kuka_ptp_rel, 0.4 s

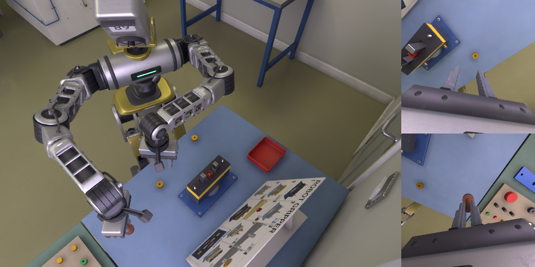R joints 112 24 -114 48 -66 93 -43, 588 -245 193, 0 0 -100, 90 -44 0, 11. L joints 105 -2 -90 70 -76 95 42, 442 -75 181, 0 1 -100, -51 -86 -1, 40. Torso joints 371. Base. Camera 887 -154 965, -52 26 -81, 44 90 0

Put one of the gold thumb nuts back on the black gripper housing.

R: GRIP(6.1)
L: PTP_REL {A1 -4.53, A2 -3.28, A3 -4.54, A4 1.39, A5 -2.78, A6 -6.42, A7 20.50}
